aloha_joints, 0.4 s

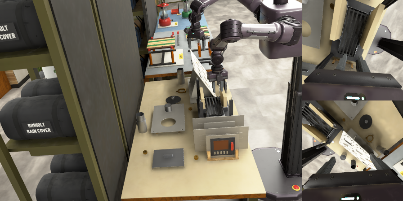R joints 131 49 -133 101 -76 23 87, 492 -299 390, 0 0 -100, 75 -67 0, 110. L joints 105 18 -122 110 -59 4 101, 398 52 235, 0 0 -100, -98 -20 0, 36. Torso joints 839. Base. Camera 578 1607 1061, 13 -87 -48, -99 -7 -14
[1.826, 0.306, -2.135, 1.917, -1.031, 0.070, 1.767, 0.32, 2.284, 0.849, -2.313, 1.757, -1.320, 0.406, 1.519, 1.00, 0.839, 0.000, 0.000, 0.000]

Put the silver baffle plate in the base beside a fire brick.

[1.854, 0.398, -2.152, 1.929, -1.049, 0.085, 1.741, 0.32, 2.285, 0.851, -2.315, 1.757, -1.320, 0.405, 1.516, 1.00, 0.839, 0.000, 0.000, 0.000]
